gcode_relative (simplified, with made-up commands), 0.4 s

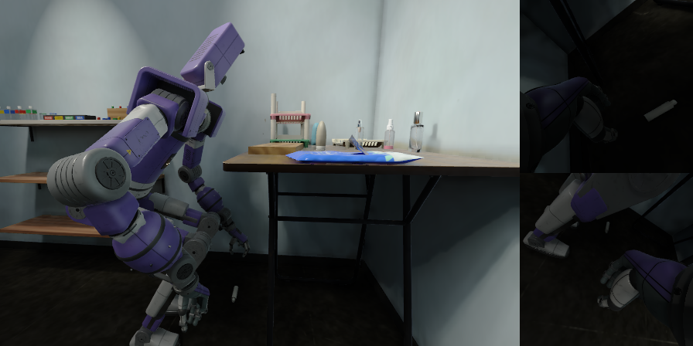R 196 -286 274, -9 -24 -97, 33 91 -26, 24, tips 15 27 124, 24 67 125, 7 66 125, -10 40 66. L 284 301 173, -13 0 -99, -99 6 13, 48, tips 15 -15 124, 24 -78 125, 6 -78 125, -10 -40 66. Base. Camera 393 -877 806, 1 99 -16, 100 -1 0

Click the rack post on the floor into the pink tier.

T1 G91 G1 X0.8 Y0.0 Z-34.7 A0.0 B0.0 C0.0 S24.2
T2 G91 G1 X-0.3 Y-0.5 Z-34.2 A0.0 B0.0 C0.0 S48.3
